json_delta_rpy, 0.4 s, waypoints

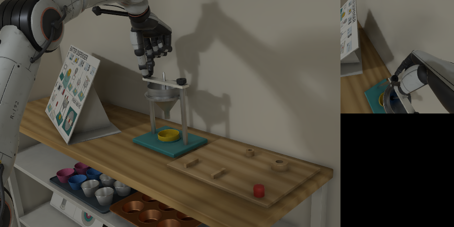R 579 580 234, 1 0 -100, 63 78 0, 12, tips 22 42 177, 22 89 179, 10 63 100, -14 58 89, -31 58 80. Camera 171 -675 539, 33 88 -33, 92 -37 -8

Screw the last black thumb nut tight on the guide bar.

{"arm": {"position": {"x": -0.8, "y": 0.5, "z": 0.1}, "rotation": {"roll": -0.1, "pitch": 0.1, "yaw": 0.0}, "grip": 0.10, "thumb": {"thumb_x": -14.5, "thumb_y": 0.4, "thumb_z": -0.2}, "index": {"index_x": 12.6, "index_y": -1.0, "index_z": -0.4}, "middle": {"middle_x": 0.0, "middle_y": -0.1, "middle_z": -0.4}, "ring": {"ring_x": -0.1, "ring_y": 0.0, "ring_z": -0.3}, "little": {"little_x": 0.0, "little_y": 0.0, "little_z": -0.5}}}
